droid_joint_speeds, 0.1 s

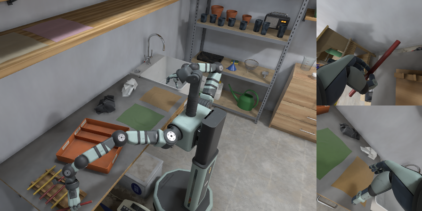R joints 170 52 68 128 84 -28 -16, 361 -220 1105, 1 1 -100, 100 0 1, 81, tips 13 -10 103, 18 89 104, 3 90 105, -11 90 102. L joints 122 48 -78 44 -28 -63 102, 211 793 920, -1 0 -100, 84 -54 -1, 3, tips 15 -28 90, 15 -49 91, 5 -38 54, -8 -35 49. Torso joints 624. Base. Camera -442 978 2039, 48 -62 -62, -77 -63 3

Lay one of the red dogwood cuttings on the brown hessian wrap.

[0.00, 0.00, 0.00, 0.00, 0.00, 0.00, 0.00, 0.00, 0.000, 0.000, 0.000, 0.000, 0.000, 0.000, 0.000, 0.000, 0.000, 0.000, 0.000, 0.000, 0.01, -0.43, -0.24, 0.50, -0.27, 0.49, -0.25, 0.99, 0.000, 0.000, 0.000, 0.000, 0.000, 0.000, 0.000, 0.000, 0.000, 0.000, 0.000, 0.000, 0.000, 0.000, 0.000, 0.00]
